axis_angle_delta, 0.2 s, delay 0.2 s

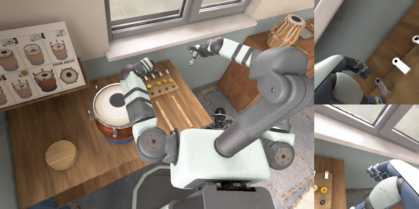R 626 -5 320, 5 23 -97, 98 -22 0, 81, tips 13 -10 103, 17 89 104, 3 90 105, -11 90 102. L 656 279 87, -1 0 -100, -89 -46 1, 47, tips 13 -9 105, 19 -69 106, 5 -69 105, -8 -34 55. Base. Camera -144 272 1012, 54 -11 -83, 1 -99 13

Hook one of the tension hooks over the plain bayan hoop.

right position: 0.0 0.0 0.0; thumb: 0.0 0.0 0.0; index: 0.0 0.0 0.0
left position: 0.2 -0.1 -2.3; gripper: 3.8; thumb: 0.0 -0.5 0.0; index: 0.0 0.5 0.0; middle: 0.0 0.5 0.0; ring: 0.0 0.0 0.0
base: 0.0 0.0 0.0
